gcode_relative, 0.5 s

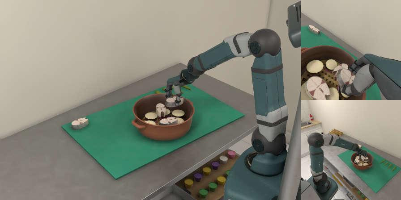R 520 -171 140, 4 7 -100, 88 -48 0, 38, tips 15 15 125, 21 69 126, 4 68 126. Base. Camera -178 1218 1080, 43 -74 -52, -86 -50 0

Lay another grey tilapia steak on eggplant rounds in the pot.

G91 G1 X-13.7 Y-5.1 Z-9.0 A0.0 B0.0 C-0.9 S23.6
